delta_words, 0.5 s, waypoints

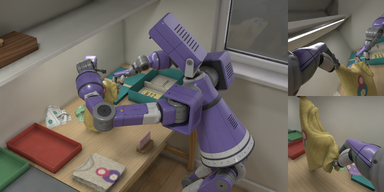R -167 1087 1702, -31 86 -40, -92 -17 35, 0, tips 13 39 125, 21 49 125, 4 51 125, -13 47 122. L -259 896 1582, -2 88 47, 2 47 -88, 0, tips 13 -41 124, 21 -45 124, 5 -53 126, -13 -47 122. Base. Camera 1281, 0 55 83, 100 0 0

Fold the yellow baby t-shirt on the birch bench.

R up 69 away 54 tipaway 17 cw 5 tipleft 3 open 1t506536482i498479490m501491495r500500500 L left 28 down 12 near 1 tipaway 2 ccw 10t506469484i498517491m500512494r500500500 B500500500
